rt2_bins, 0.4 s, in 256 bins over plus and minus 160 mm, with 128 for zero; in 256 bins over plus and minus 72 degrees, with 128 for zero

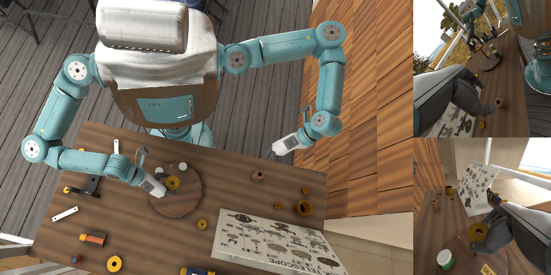R 399 -9 159, -25 49 -83, 89 45 0, 32, tips 15 15 124, 14 79 125, 6 45 63. L 335 381 224, 0 -1 -100, -34 94 -1, 29, tips 15 -17 124, 15 -78 125, 6 -43 74. Base. Camera 577 82 1122, -34 6 -94, 10 99 2

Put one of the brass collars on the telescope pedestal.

0 128 128 120 128 128 128 209 127 128 127 128 127 127 128 129 127 128 128 128 128 128 128 179 128 128 128 128 128 128 128 128 128 128 128 128
